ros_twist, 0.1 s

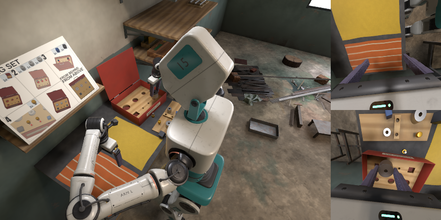R 474 -332 150, 14 -2 -99, 13 99 0, 55. L 391 249 212, 0 1 -100, -100 0 0, 128. Base. Camera -41 510 1039, 30 -60 -74, -88 -47 3

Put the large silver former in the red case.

right_twist: {linear: {x: 0.184, y: 0.144, z: 0.002}, angular: {x: 0.00, y: 0.00, z: 0.00}}
right_gripper: {position: 0.045}
left_twist: {linear: {x: 0.000, y: 0.000, z: 0.000}, angular: {x: 0.00, y: 0.00, z: 0.00}}
left_gripper: {position: 0.128}
cmd_vel: {linear: {x: 0.000, y: 0.000}, angular: {z: 0.00}}
